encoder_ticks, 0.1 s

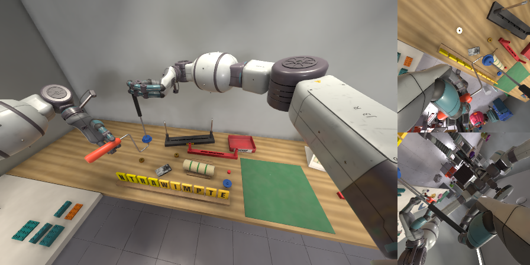R joints 121 16 -103 61 12 97 -16, 709 162 1282, -24 96 12, -97 -22 -12, 9, tips 21 41 153, 30 71 154, 6 69 154. L joints 91 59 -62 89 128 -104 87, 610 263 1112, -63 -78 -7, -5 -5 100, 21, tips 22 -36 153, 30 -77 154, 7 -77 154. Torso joints 475. Base. Camera 205 -11 1449, 78 -10 -62, -13 -99 0
3424,2225,873,2738,2188,3152,1870,9,21,41,153,30,71,154,6,69,154,3083,2724,1339,3066,3507,866,3042,21,22,-36,153,30,-77,154,7,-77,154,475,0,0,2048

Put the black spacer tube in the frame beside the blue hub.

3399,2222,865,2736,2172,3151,1845,0,19,53,150,30,65,152,7,62,151,3082,2724,1338,3066,3507,866,3041,6,26,-67,142,29,-56,146,7,-66,150,476,0,0,2048
